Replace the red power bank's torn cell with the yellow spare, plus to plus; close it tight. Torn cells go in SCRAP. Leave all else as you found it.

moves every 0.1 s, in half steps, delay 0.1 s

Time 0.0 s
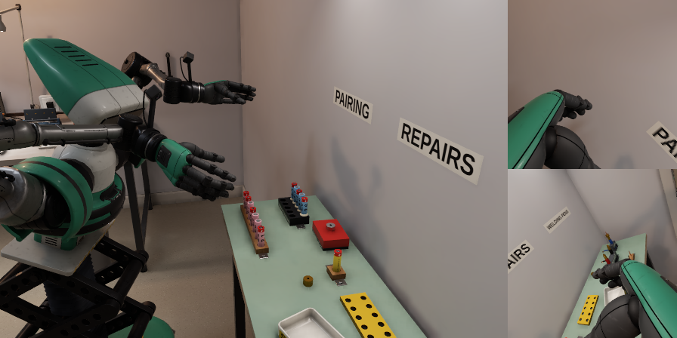C522 R484576432590539521522500403096t515488623i521606624m504606625r487607622l472604602e385546381 L494562543593527476474506404096t515512623i521394624m504394625r487393622l472396602e397549600

hold
B502501502
B509502506
B518503511
B525505516
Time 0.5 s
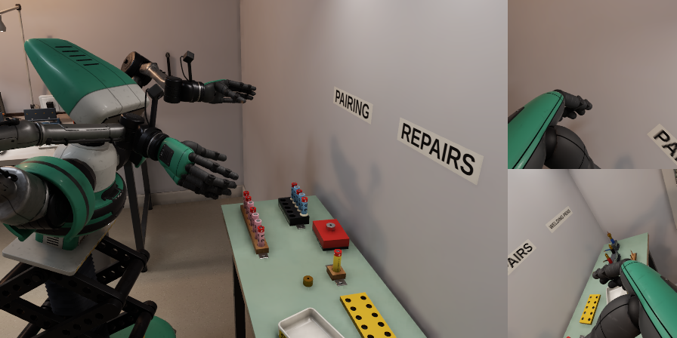C522 R486575433590538522524500403096t515488623i521606624m504606625r487607622l472604602e387546382 L495562545594526477475506403096t515512623i521394624m504394625r487393622l472396602e398549601

B531507519
B535508522
B536508523
B534508522
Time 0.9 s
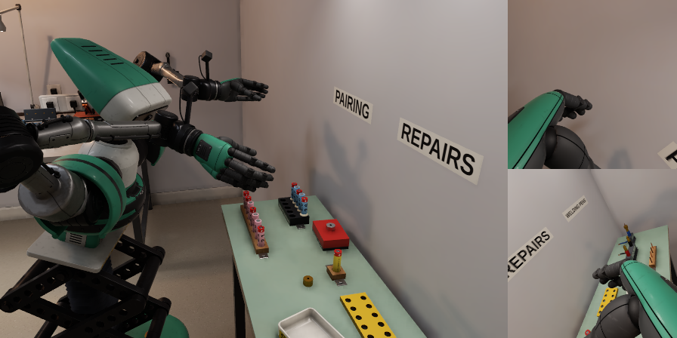C522 R505576443588539527529500404096t515488623i521606624m504606625r487607622l472604602e406546385 L507562555595527483481506402096t515512623i521394624m504394625r487393622l472396602e405549604

B530507520
B525506517
B518504512
B510502506
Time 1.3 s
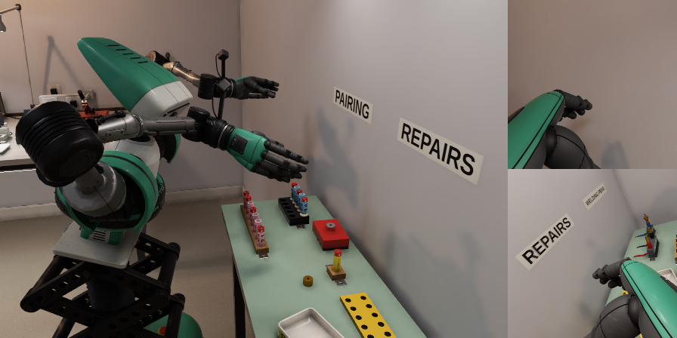C522 R520576454586539532535500406096t515488623i521606624m504606625r487607622l472604602e427546390 L516563566596527489486506401096t515512623i521394624m504394625r487393622l472396602e411549609

hold
hold
hold
hold
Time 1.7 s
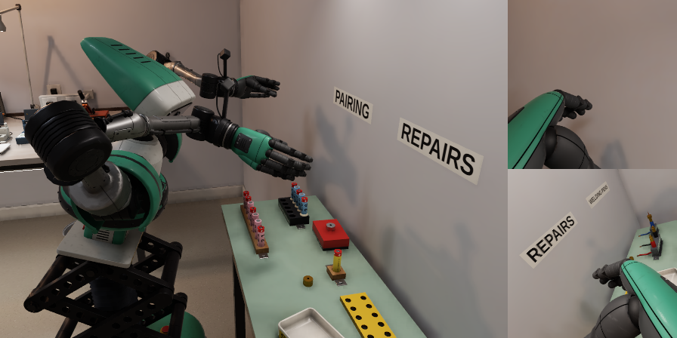C522 R521576454586539533535500406096t515488623i521606624m504606625r487607622l472604602e430546391 L516562566596526489487506401096t515512623i521394624m504394625r487393622l472396602e412549609

hold
hold
L498498499
R498498499
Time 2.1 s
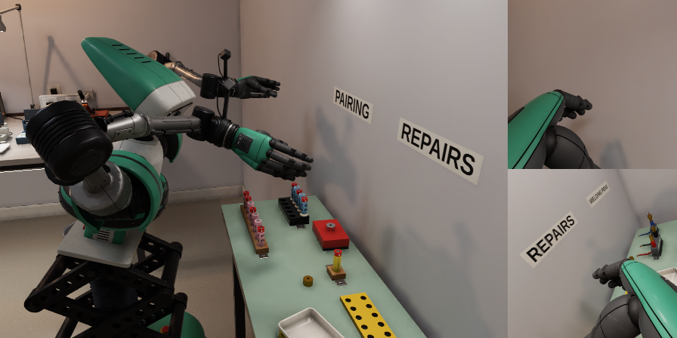C522 R522576454586539533535500406096t515488623i521606624m504606625r487607622l472604602e430546391 L516562567596527489487506401096t515512623i521394624m504394625r487393622l472396602e413549609

hold
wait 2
Ri501500500r500492501l500499501
Ri502500500m501500500r500462496l502480507
Rm502500500r502437471l505448498
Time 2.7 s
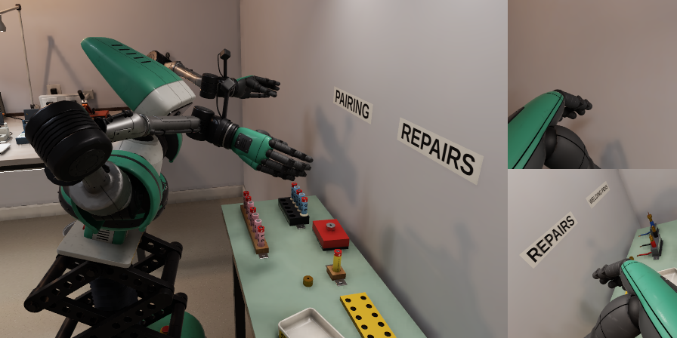C522 R521576454586539533535500406096t515488623i521606624m504606625r487605622l472604602e430546391 L516562566596527489487506401096t515512623i521394624m504394625r487393622l472396602e412549609

Ri502500500m502500500r502446450l507437471
Rr502472451l505458452
Rr501495472
Rl501500484
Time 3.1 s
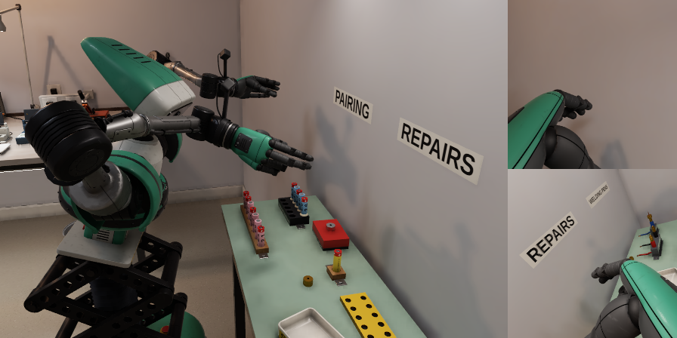C522 R521576454586539533535500406096t515488623i524605624m506606625r489540577l479538579e430546391 L516562566596527489487506401096t515512623i521394624m504394625r487393622l472396602e412549609

Rr500501497l501500498
Rr500500498l500500498 Lt505497501i500497499m500499500
Lt534476501i501487494m500492499r500497499
Lt557446489i503478488m500478495r499488496l498496497
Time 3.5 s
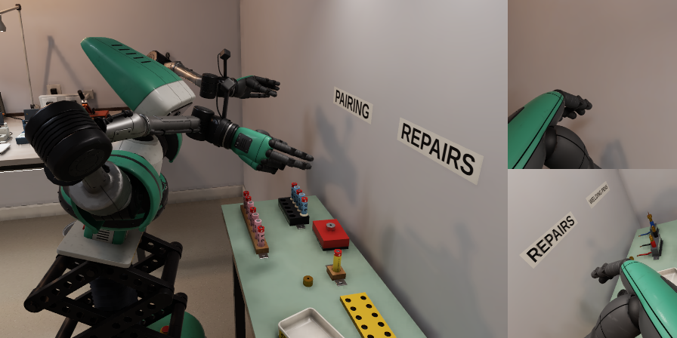C522 R521576454586539533535500406096t515488623i524605624m506606625r490540566l479539562e430546391 L516562566596527489487506401096t518510624i521393624m504393625r487393622l472396602e412549609

Rl500500499 Lt553420469i505468477m500465486r497476488l494493495
Lt516411454i505474479m500468484r496472484l491487489
Lt486433461i503485487m500479486r497480487l490484486
Lt477463478i501495494m501490491r498490492l493489489
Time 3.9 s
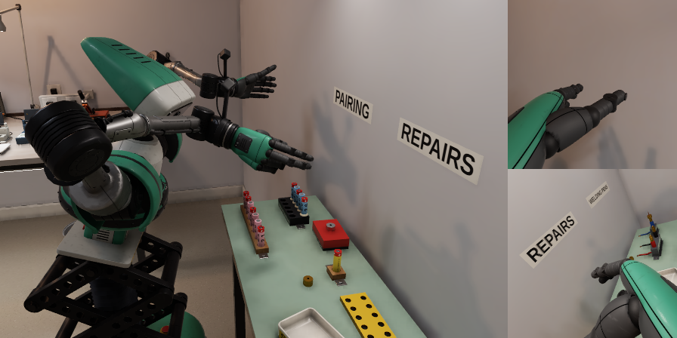C522 R521576454586539533535500406096t515488623i524605624m506606625r490540566l478539560e430546391 L516562566596527489487506401046t578420588i526361602m504356611r484366608l466388597e412549609

Lt486488494i500500499m501497497
Lt495502505i501507507m500523514r500509506l499499499
Lt493511513i502519516m500580515r503554518l502522512
Lt485517516i502524518m501605475r506595492l511564507
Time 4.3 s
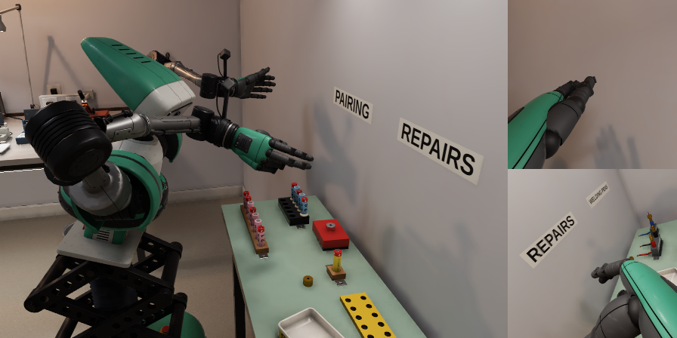C522 R521576454586539533535500406096t515488623i524605624m506606625r490540566l478539560e430546391 L516562566596527489487506401022t557400579i527363604m504364616r483366608l461382591e412549609

Lt478519513i502518511m501580442r506588453l517579475
Lt481511505i501511506r504547439l512555454
Lt490505500i500508503r501509460l507518457
Lt497502500m500499493l503500481
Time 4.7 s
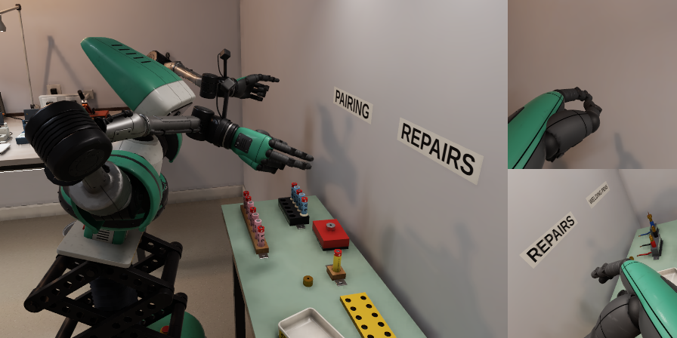C522 R521576454586539533535500406096t515488623i524605624m506606625r490540566l478539560e430546391 L516562566596527489487506401000t534419594i529385619m505460568r490463566l477463566e412549609

Lt500503502r500500496l501499493
R500500500 Lt500503502m500500499r500500498
R499502497504500502500 Lt500503501
R499508491511502505500e493504495
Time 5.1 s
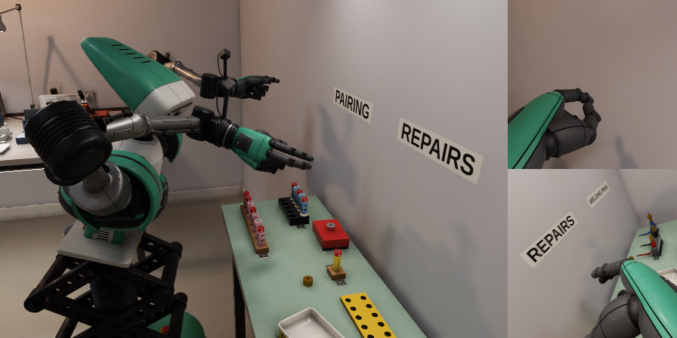C522 R521576454586539533535500406096t515488623i524605624m506606625r490540566l478539560e430546391 L516562566596527489487506401000t533421595i529390621m505460564r490463559l478462554e412549609

R500514485517504507500e487504495
R501518483524506510500e484508491
R500526480533508514500e482514486
R498530478541510515500e477518482
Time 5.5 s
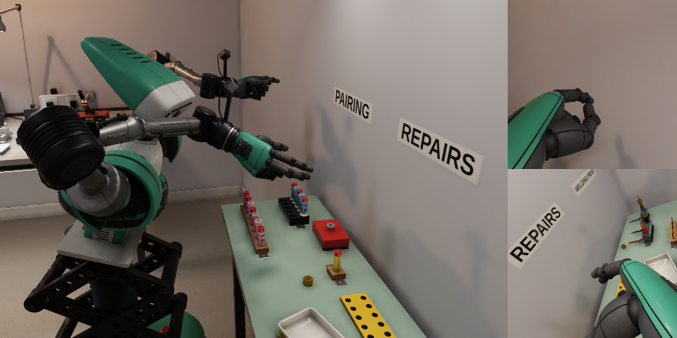C522 R521580451585539536531517407096t515488623i524605624m506606625r490540566l478539560e428547389 L516562566596527489487506401000t533422595i529390621m505460564r490462559l478462554e412549609

R496532479550512516500e474522478
R492534482558512518500e472526478
R491534485567514521500e471532475
R490534494575516523500e474536474
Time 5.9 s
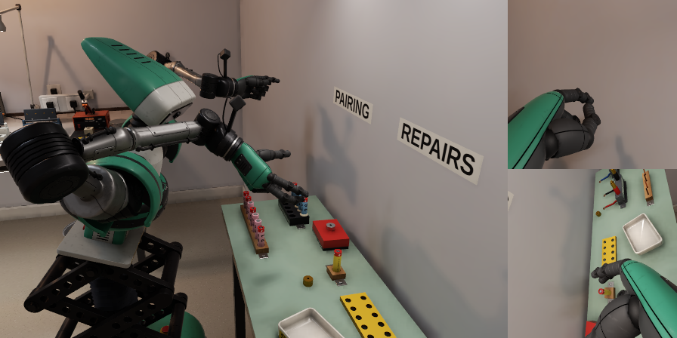C522 R520587447584534543519556419096t515488623i524605624m506606625r490540566l478539560e423552385 L516562566596527489487506401000t533422595i529390621m505460564r490462559l478462554e412549609

R488532502581516523500e476540475
R489524511590518524500e477546473
R490514520598520526500e480550474
R493504527603520528500e487554475
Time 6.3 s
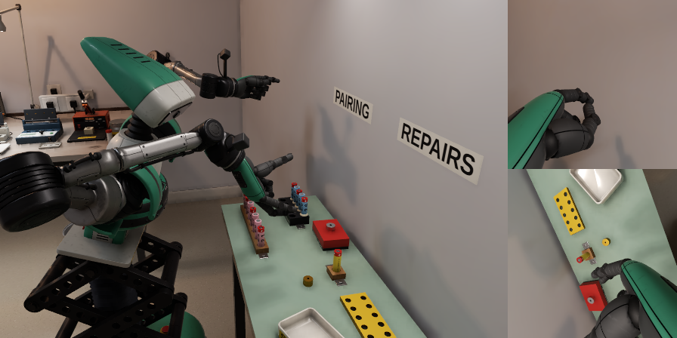C522 R518593449586518548496595470096t515488623i524605624m506606625r490540566l478539560e417561379 L516562566596527489487506401000t533422595i529390621m505460564r490462559l478462554e412549609

R495492533606520531500e493558475
R497482533609520535500
R501474533609518539500
R507466529610518542500e512562481
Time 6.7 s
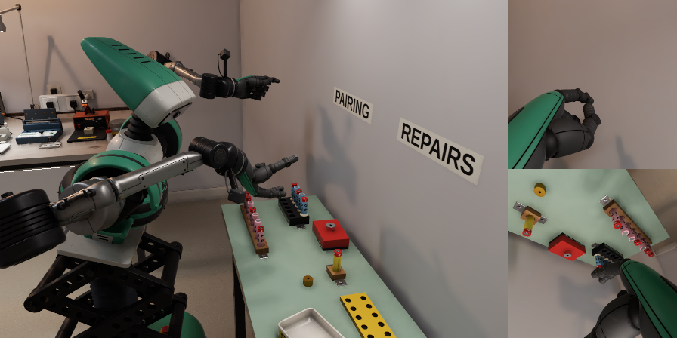C522 R517590456591503541475583550096t515488623i524605624m506606625r490540566l478539560e415573374 L516562566596527489487506401000t533422595i529390621m505460564r490462559l478462554e412549609

R513464525611518546500e521556487
R519466521608516552500e528552490
R525472517602514556500e534546492
R529480514597512558500e537544494
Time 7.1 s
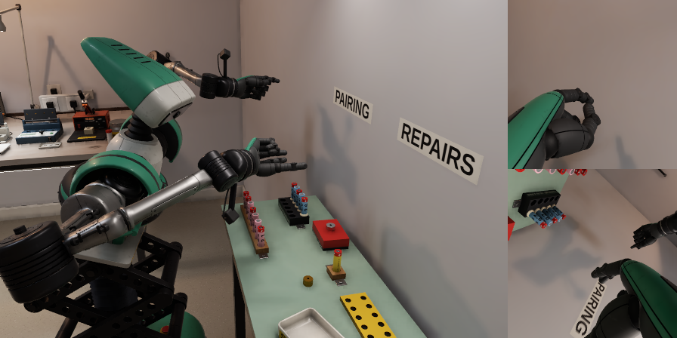C522 R520583461595509531469506595096t515488623i524605624m506606625r490540566l478539560e419585371 L516562566596527489487506401000t533422595i529390621m505460564r490462559l478462554e412549609

R531492513592512560500e540538497
R535504515584510563500e541528500
R538516514576510566500e542520502
R537526515568510565500
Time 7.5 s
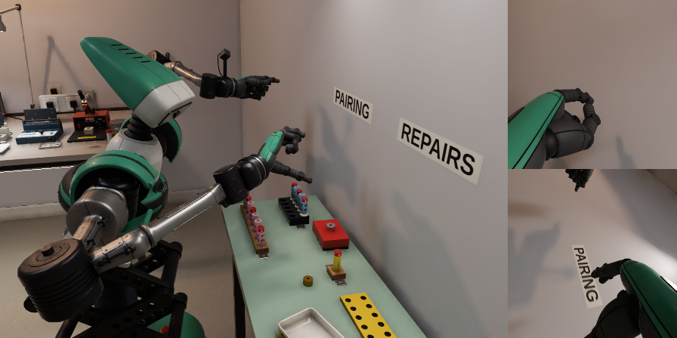C522 R527582465588532536493435576096t515488623i524605624m506606625r490540566l478539560e427593370 L516562566596527489487506401000t533422595i529390621m505460564r490462559l478462554e412549609

R532538516560512564500
R528544516553514561500e539506505
R524550516543514559500e536502506
R520552515535514556500e532492507 Le500498500
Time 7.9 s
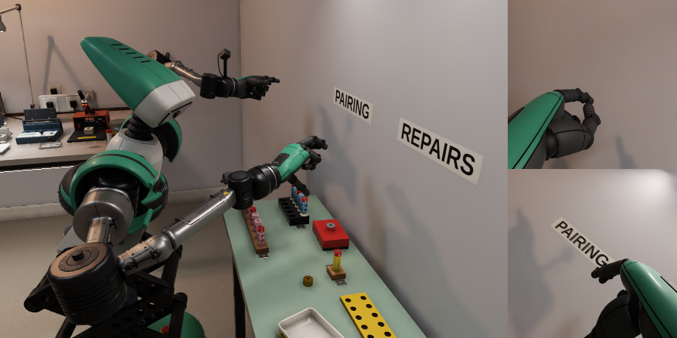C522 R534591469571553547536416540096t515488623i524605624m506606625r490540566l478539560e436596371 L516562566596527489487506401000t533422595i529390621m505460564r490462559l478462554e412549609

R514556512530514552500e530488506
R511554509524514547500e526488506
R508552508518514540500e523490507
R502544505514512534500e517490505
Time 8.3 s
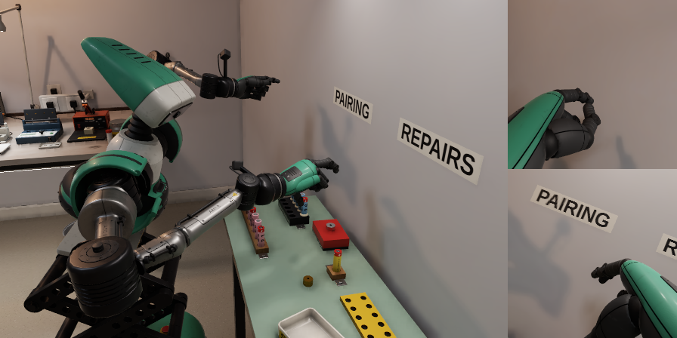C522 R537604471553566553569430518096t515488623i524605624m506606625r490540566l478539560e443594373 L516563567596527489487506401000t533422595i529390621m505460564r490462559l478462554e412549609

R499536502512510529500e513490505
R499530502508510523500e513492505
R500522500504508517500e509494504
R500512500501504509500
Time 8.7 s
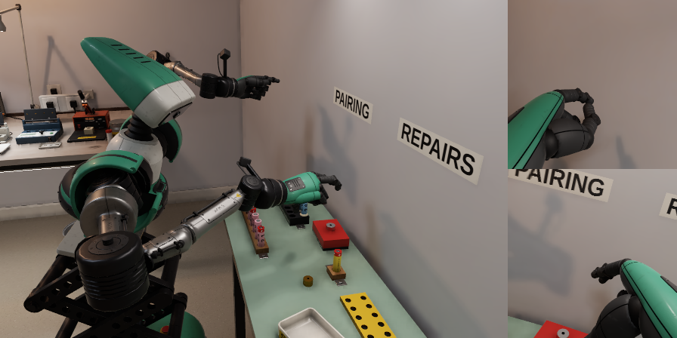C522 R536612472543571555583445506096t515488623i524605624m506606625r490540566l478539560e446592374 L516562566596527489487506401000t533422595i529390621m505460564r490462559l478462554e412549609

R500504500
hold
R500500500500500500500
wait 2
L499500502
L500506504495500502500
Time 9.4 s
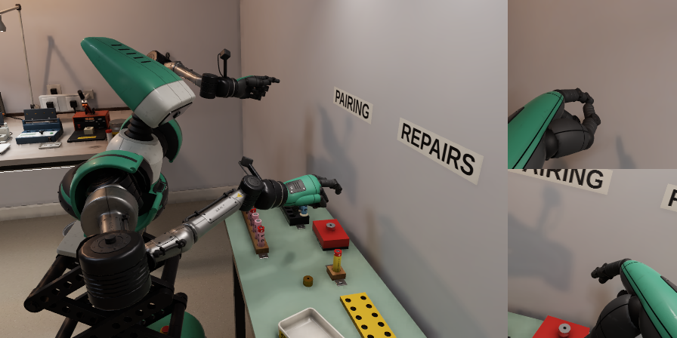C522 R537613472542572555585447505096t515488623i524605624m506606625r490540566l478539560e447592374 L516562566596527489487506401000t533422595i529390621m505460564r490462559l478462554e412549609

L501516509484500506500e493508506
L499528513476500510500e486512507
L498536516469500511500e484518513
L498544516460502514500e482522516
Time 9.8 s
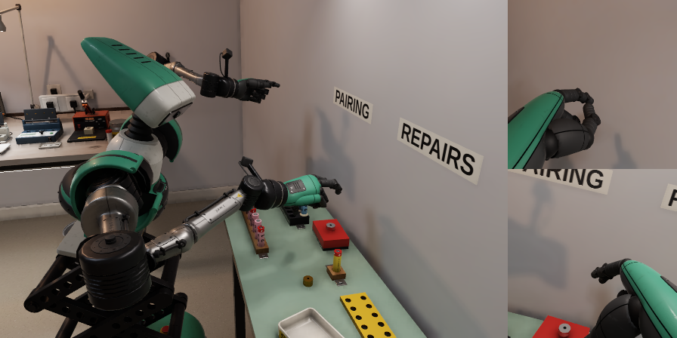C522 R537613472542572555585447506096t515488623i524605624m506606625r490540566l478539560e447592374 L516566568595529486487496401000t533422595i529390621m505460564r490462559l478462554e411551611

L495550511450502516500e479528519
L493558501441502517500e479534519
L492560492432504517500e480542522
L491554479423506518500e481546525
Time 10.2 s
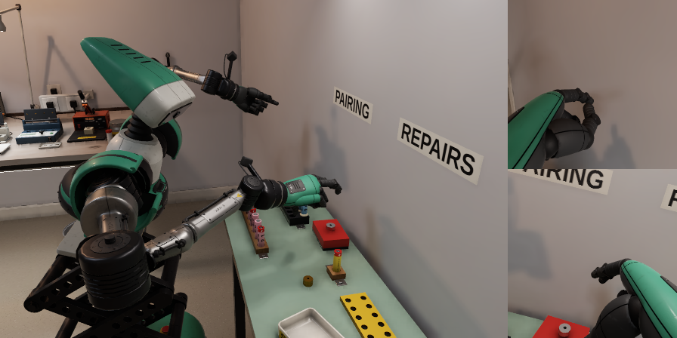C522 R536613472542572555585447506096t515488623i524605624m506606625r490540566l478539560e447592374 L515577570591532474489459410000t533422595i529390621m505460564r490462559l478462554e407557615

L489546465412506518500e486550524
L488536450404506518500e492556525
L489520437396506520500e498560525
L491502429392506520500e506562522
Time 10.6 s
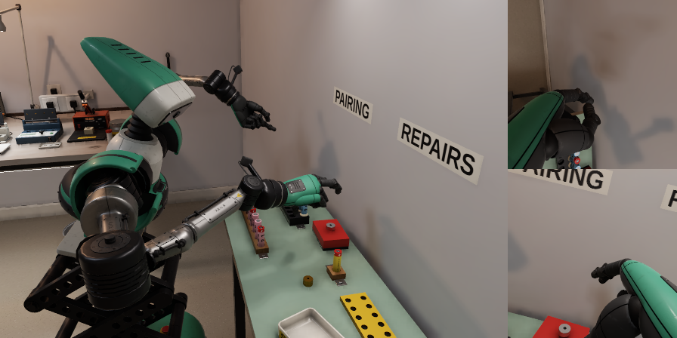C522 R536613472542572555585447506096t515488623i524605624m506606625r490540566l478539560e446592374 L513587561586519453495411455000t533422595i529390621m505460564r490462559l478462554e404568620

L493480428389504523500e515564521
L495462429384504528500e522564520
L501450435383504531500e530562517
L507444447383504536500e538560514
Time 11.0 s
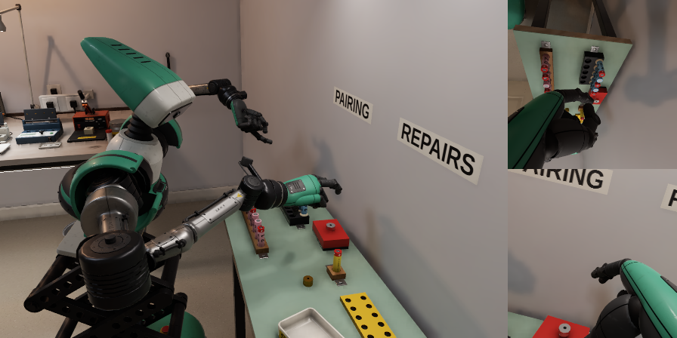C522 R537613472542572555585447506096t515488623i524605624m506606625r490540566l478539560e447592374 L511583545584490447512408537000t533422595i529390621m505460564r490462559l478462554e406581625

L514442456386502544500e546552510
L524450462394502551500
L535466469400502558500
L542482472410500564500e563528500
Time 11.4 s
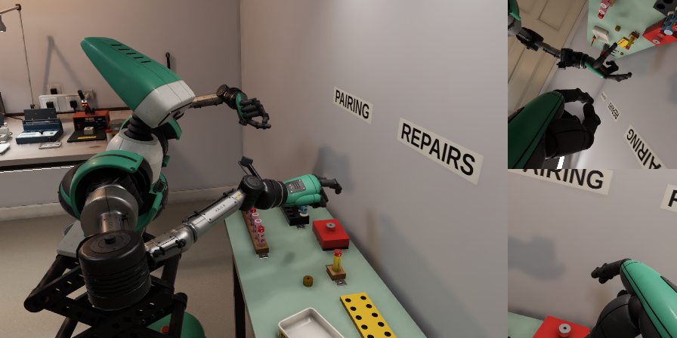C522 R536613472542572555585447506096t515488623i524605624m506606625r490540566l478539560e447592374 L514571536590480462533475591000t533422595i529390621m505460564r490462559l478462554e416592627

L545504469421500571500e565514495
L544522462431498573500
L544544458444496576500
L538560455455496577500e558488485
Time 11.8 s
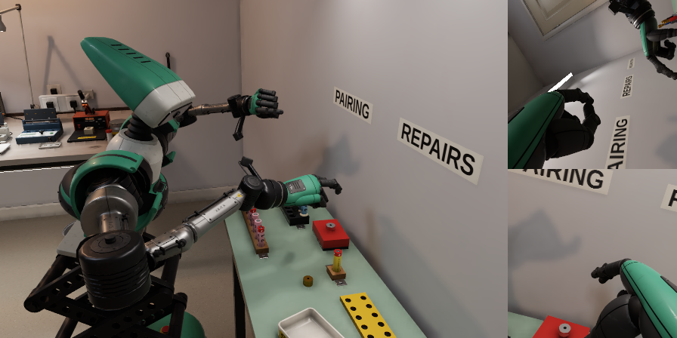C522 R536613472542572555585447506096t515488623i524605624m506606625r490540566l478539560e447592374 L524572529594509468524548584000t533422595i529390621m505460564r490462559l478462554e429596626

L527574457466494577500e552488485
L517586459476492574500e545486486
L508588464484490569500e542478483
L502586470490488565500e534470486
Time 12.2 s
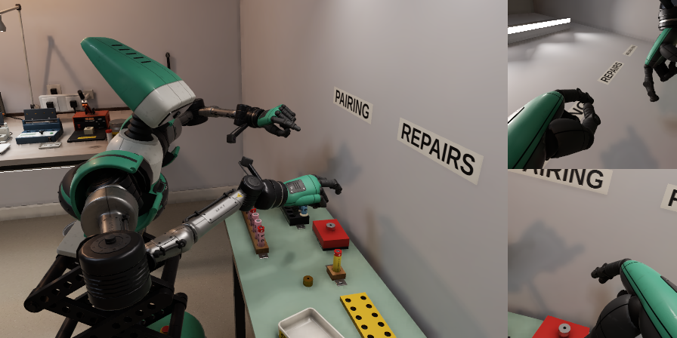C522 R537613472542572555585447506096t515488623i524605624m506606625r490540566l478539560e447592374 L530590520578551464484572568000t533422595i529390621m505460564r490462559l478462554e441593622

L494582478497488559500e530472484
L487574484501488550500e526474485
L484566491504488543500e521476487
L486556498504490536500e516478487
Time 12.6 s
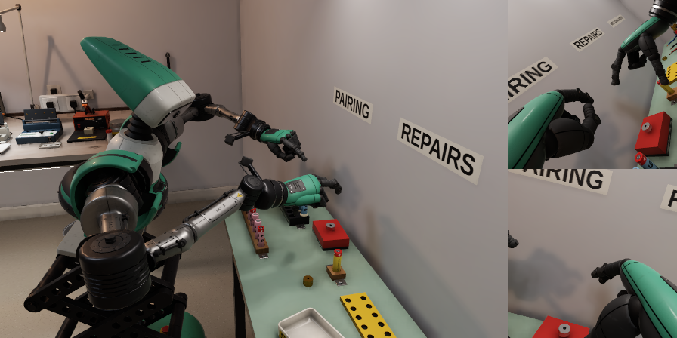C522 R537613472542572555585447506096t515488623i524605624m506606625r490540566l478539560e447592374 L528609515551579467448559562000t533422595i529390621m505460564r490462559l478462554e448587619

L487542499505492530500e513480490
L489530500504494521500e509486493
L491518501504496512500e507494494
L497508503e501494498
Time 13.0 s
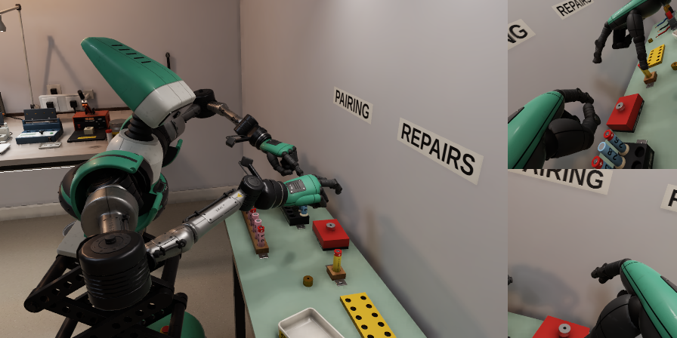C522 R537613472542572555585447506096t515488623i524605624m506606625r490540566l478539560e447592374 L524620515534590473432543560000t533422595i529390621m505460564r490462559l478462554e450584617

Le501498498
L500498500500500500500
hold
hold
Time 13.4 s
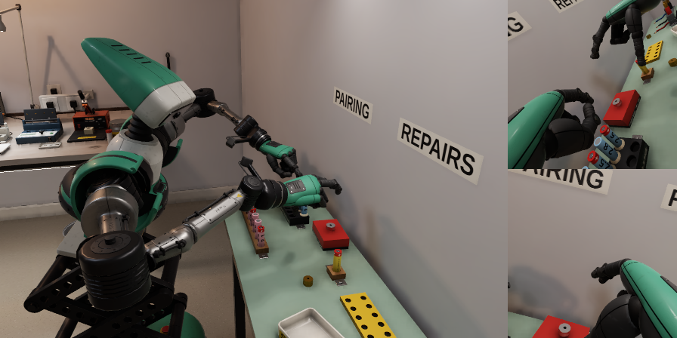C522 R537613472542572555585447506096t515488623i524605624m506606625r490540566l478539560e447592374 L524621515532591474431541559000t533422595i529390621m505460564r490462559l478462554e451583617

hold
R503500503498504506500t500503501i500494501m500497500 L499504493500494500500
R506504507494510510500t500509501i500488501m500491500 L501508487499488502500
R511508511491518516500t500512501i500486501m500488500 L503512482499484502500
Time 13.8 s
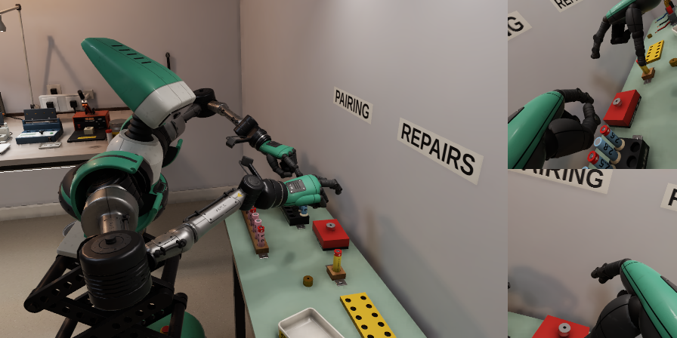C522 R537613472541573554585448505096t515488623i524604625m506606625r490540566l478539560e447591375 L524622514532591475430541558000t533422595i529390621m505460564r490462559l478462554e451583616

R514510514487522521500t500512500i500488500m500488500 L504514480500480500500
R515510517486522522500t500511500i500489500m500488500e557460535 L503514477500476500500
R515510517487522521500t500512500i500489500m500488500 L504514476500476500500
R514510514487524521500t500514500i500489500m500488500 L504514476502476501500
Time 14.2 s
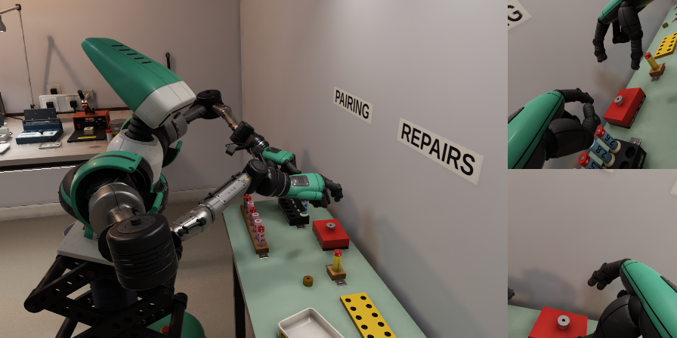C522 R540616475537583541592461496072t515503624i524587626m506591625r490540566l478539560e458585380 L525625510535591479421540547000t533422595i529390621m505460564r490462559l478462554e458584612

R514510514484524522500t500512500i500489500m500488500 L504516476501476503500
R515508515484522522500t500511500i500495500m500489500 L504516476499476502500
R515510515487522521500t500503500i500496500m500495500 L504516476500476500500e543496453
R515510515487522521500t500502500i500498500m500496500 L504516476500476500500e542496450
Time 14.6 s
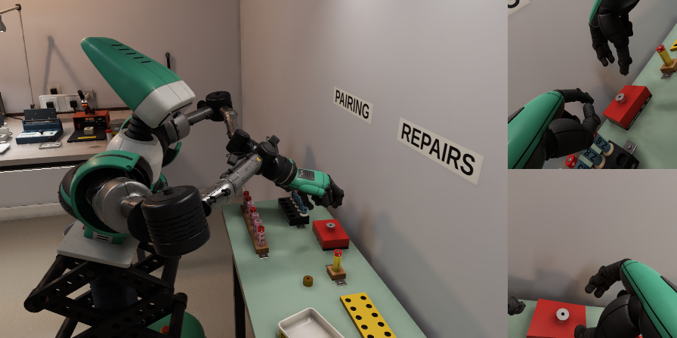C522 R543619477528592526595476483043t515517624i524574626m506576625r490540566l478539560e469578390 L526628505537592486414539532000t533422595i529390621m505460564r490462559l478462554e468584603

R515510515485522520500t500502499i500497499m500498499l501500499 L503516473500476500500e542498446
R515512515487522521500t501518496i499490498m500491497r500501498l501500498e538474564 L504518474501476503500e540498441
R515510515487524521500t500501500i500499500m500499500r500501500l501500500 L504516476501476503500
R515510515486524522500t501511498i499495499m500494499r500500499l500500499 L503516477500478500500
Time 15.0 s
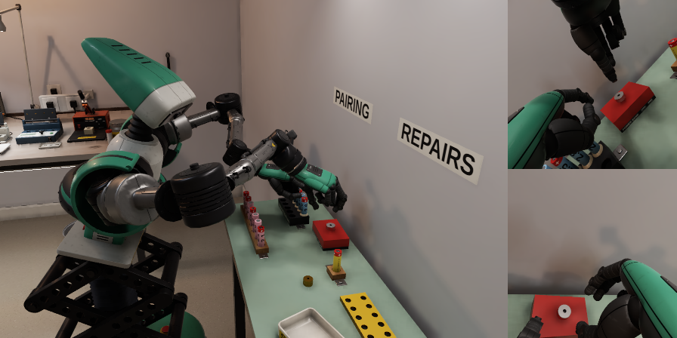C522 R546622480516598513594489468032t515523623i524570625m506571624r490540565l479539559e479573403 L527632500538592493409538515000t533422595i529390621m505460564r490462559l478462554e477583592

R515512515487522521500t499492502i500505501m500504502r500500501l500500501 L502516479500480500500
R512510512489518515500 L503512482500482500500
R508506508491512511500r500500501 L502508486500486500500
R503502503
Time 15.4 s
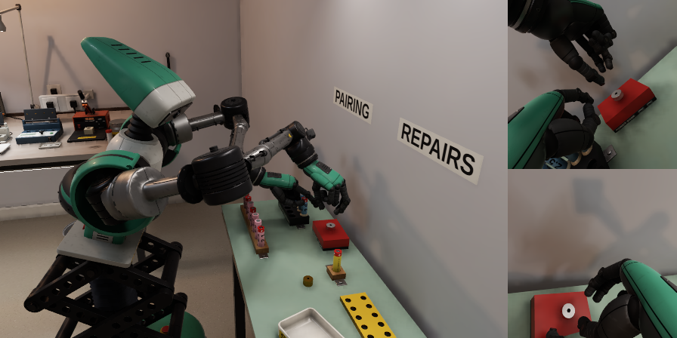C522 R549625483502600502589499454031t515524624i523570625m506570625r490540565l479539560e485571417 L528635496538593499407538501000t533422595i529390621m505460564r490462559l478462554e483585581

L499500497
R500498500500500500500
hold
hold
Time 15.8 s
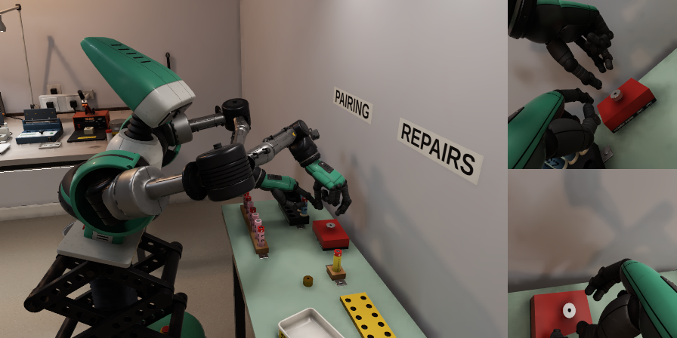C522 R549625483500600500588500452036t515521624i523572625m506572626r490540566l479539560e486571419 L528636495538592500408538498000t533422595i529390621m505460564r490462559l478462554e484585579

R499504502500508500500t500501500m500499500 L502526501
R501510503500516500500t501507499i500497500m500497499l500500499 L503550499
R503516503500524500500t500502500i500498500m500499500l501500500 L501550498499500502500e506520492
R505518504501530498500t501508499i500496499m500496499r500500499l500500499 L500538500e503510493
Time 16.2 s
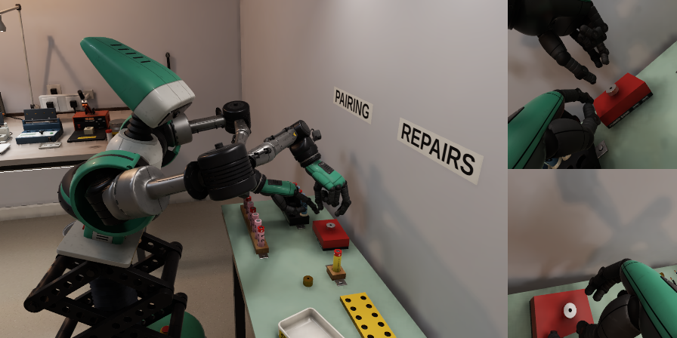C522 R549626483499600500585501447034t515523624i523571625m506571625r490540566l479539560e487571421 L528641495538592500408538498000t533422595i529390621m505460564r490462559l478462554e484588578

R502518505501532498500t500498500i501500500m500501500r500500501l501500500 L500528500
R503520503500532500500m500501500 L498524499
R505524504498532499500r500500501e509506536 L497516501i500501501
R505528504498532499500i500501500e511512537 Li500502501
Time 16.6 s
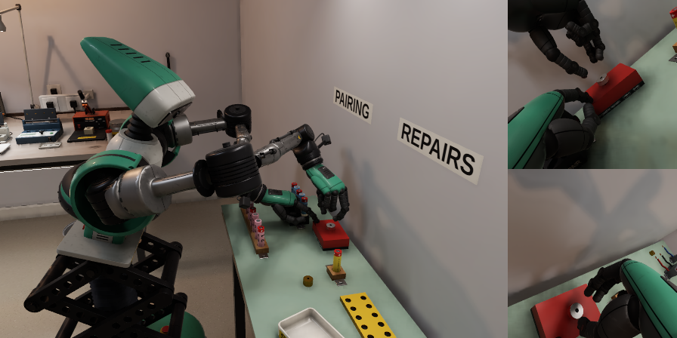C522 R550631484500600501570501428030t515525624i524569625m506570625r490540566l479539559e490573428 L528648494538592500408538498000t533422595i529388620m505460564r490462559l478462554e485591577

R504532502500530500500e511518531
R502536501500526500500 Li500505502
R502520501500514500500
R500508500500504500500 L502506501
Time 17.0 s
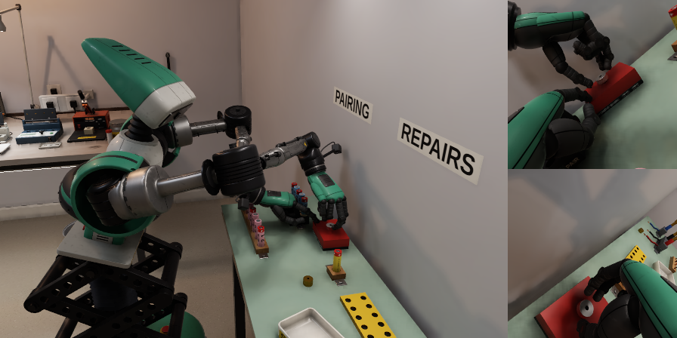C522 R551638485500600500552500414032t515523624i524570625m506571625r490540566l479539559e492577435 L528648494539592500408539498000t533422595i529385619m505460564r490462559l478462554e485592577

Li500506503
hold
Li500507503
Li500509504
R503500499 Li500510504
hold
Li500510503
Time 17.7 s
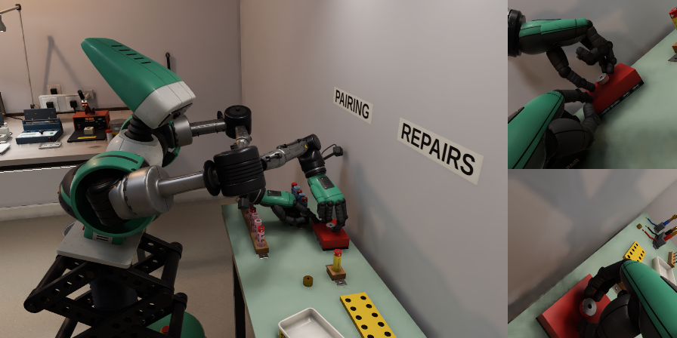C522 R551639485500600500550500414032t515523624i524570625m506571625r490540566l479539559e492577435 L528648494539592499408539498000t533422595i529387621m505460564r490462559l478462554e485591577

L502510501502500505500i500510503
hold
L499510502i500510504
R503500499t500504500i500495500m500496500 Li500511504
R503502499
R503504497500498500500t500504500i500495500m500495500
Rt500503500i500495500m500495500
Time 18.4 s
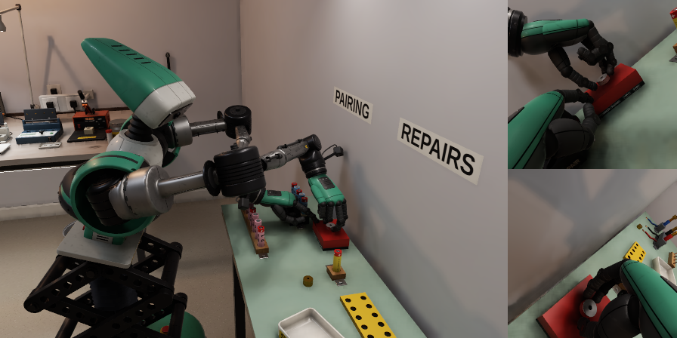C522 R551639484500600500551500414025t515527624i524566625m506567625r490540566l479539559e492578435 L528648494540592500408540498000t533422595i529388621m505460564r490462559l478462554e485591577

R502502496500498500500t500503500i500495500m500495500
R501502498500496500500t500503500i500495500m500495500
R503502499500494500500t500499500i500495500m500501500 Li499512503
R502502501500490500500i500495500
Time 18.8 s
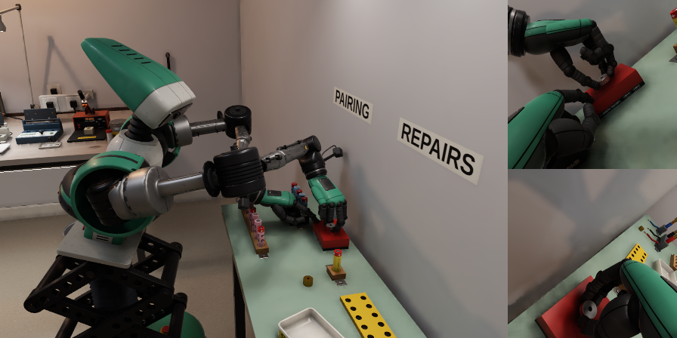C522 R552639484500600500553500415019t515528624i524561625m506563626r490540566l479539559e492578434 L528648494540592500408540498000t533422595i529388621m505460564r490462559l478462554e485591577

R502502501500466500500t500499500i500494500 Li499513504
R503502499499428502500t500506499i499498499m500496499r500500499e484490435
R501502498501400503500t501512498i498496498m500493498r500500497l500500498
R500504500501392503500t501518495i498494497m500491497l500500497e468498404
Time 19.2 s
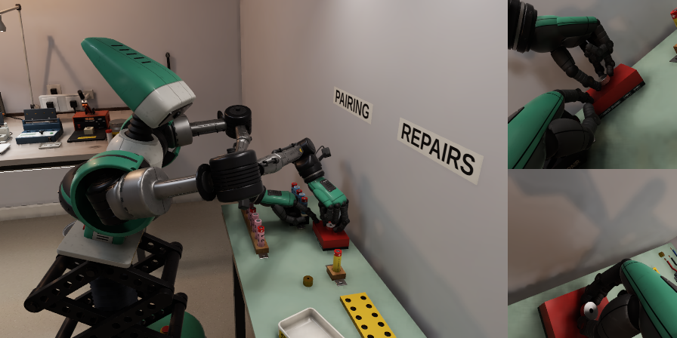C522 R552639484500600500581500441018t516528624i524558626m506563625r490540566l479539559e491577427 L528648495540592500408540498000t533422595i529390621m505460564r490462559l478462554e485591577

R501506498499392502500t499519494i498492497m500492497r500500497
R502506496499392502500t498520493i498491496m500491496r500500497l501500497
R502506496501394503500t497522492i498490496m500490496r500500497e470526431 Li498513504
R502506496501402503500t497523492r500500497l501501498
